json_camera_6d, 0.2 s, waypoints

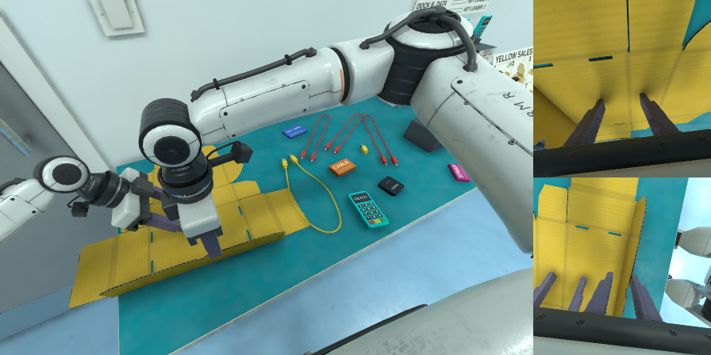R -109 128 435, 0 69 72, 39 67 -64, 35. L -203 99 557, 54 40 74, -38 -66 64, 68. Base. Head -20 46. Camera 488, 0 -70 -72
{"right": {"position": [-0.109, 0.128, 0.435], "rotation": [0.921, -0.281, 0.270, 0.390, 0.666, -0.636], "gripper": 0.035}, "left": {"position": [-0.203, 0.099, 0.557], "rotation": [-0.750, 0.629, 0.204, -0.382, -0.664, 0.643], "gripper": 0.068}, "base": [0.000, 0.000, 0.000], "head": [-0.350, 0.804]}

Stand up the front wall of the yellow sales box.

{"right": {"position": [-0.109, 0.116, 0.425], "rotation": [0.920, -0.282, 0.272, 0.392, 0.661, -0.640], "gripper": 0.035}, "left": {"position": [-0.202, 0.105, 0.565], "rotation": [-0.753, 0.630, 0.193, -0.390, -0.662, 0.640], "gripper": 0.069}, "base": [0.000, 0.000, 0.000], "head": [-0.349, 0.804]}
